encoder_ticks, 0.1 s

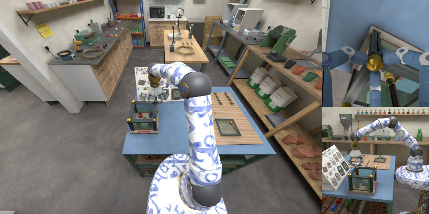R joints -9 36 18 79 -11 67 -149, 558 188 1047, -1 0 -100, -100 6 1, 26, tips 0 -21 132, 18 11 133, -19 11 132. Torso joints 582. Base. Head 0 49. Camera 18 151 1604, 66 0 -75, 0 -100 0
1950,2459,2258,2949,1919,2807,358,26,0,-21,132,18,11,133,-19,11,132,582,0,0,2048,2048,2602

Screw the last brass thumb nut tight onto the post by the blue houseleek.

1944,2458,2249,2949,1925,2806,400,19,0,-17,132,14,8,133,-15,9,132,582,0,0,2048,2047,2602
